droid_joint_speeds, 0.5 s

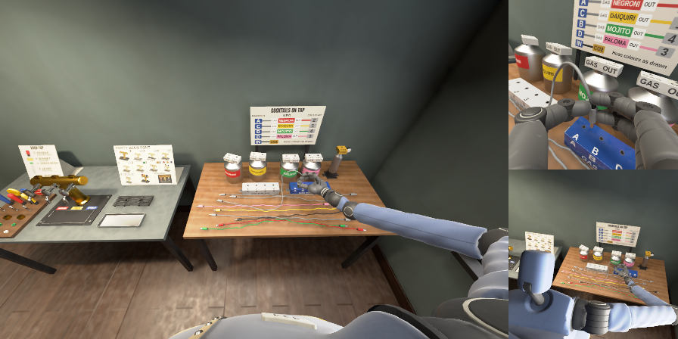R joints 34 61 -75 94 22 -5 145, 863 -378 173, 89 37 -25, 41 -90 14, 2, tips 0 -15 158, 15 5 161, -15 15 161. Torso joints 931. Base. Camera 137 -16 971, 72 -5 -70, -8 -100 -1

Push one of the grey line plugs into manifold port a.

[-0.15, -0.34, 0.06, -0.38, 0.38, 0.17, 0.08, 1.00, 0.000, 0.000, 0.000, 0.000, 0.000, 0.000, 0.000, 0.000, 0.000, 0.000, 0.000, 0.000, 0.000]
